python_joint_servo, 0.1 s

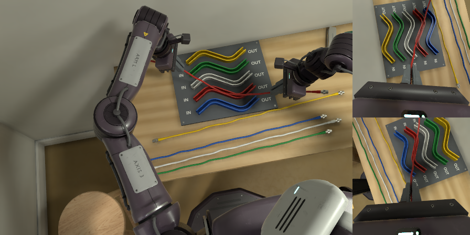R joints 83 57 -82 110 -73 5 -110, 478 -151 129, 10 36 -93, 96 -27 0, 4. L joints 98 20 -109 50 -75 38 -162, 619 134 130, -10 -37 -92, -96 27 0, 4. Torso joints 675. Base. Camera 110 169 1112, 32 1 -95, -16 -98 -6
right.servo_j([1.455, 0.988, -1.429, 1.919, -1.270, 0.091, -1.928])
right.gripper.move(0.004)
left.servo_j([1.711, 0.355, -1.907, 0.877, -1.307, 0.658, -2.836])
left.gripper.move(0.004)
torso.move(0.675)
base.move(0.000, 0.000, 0.000)

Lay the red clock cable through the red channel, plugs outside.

right.servo_j([1.499, 0.949, -1.480, 1.892, -1.284, 0.090, -1.921])
right.gripper.move(0.000)
left.servo_j([1.714, 0.372, -1.893, 0.935, -1.305, 0.601, -2.790])
left.gripper.move(0.000)
torso.move(0.672)
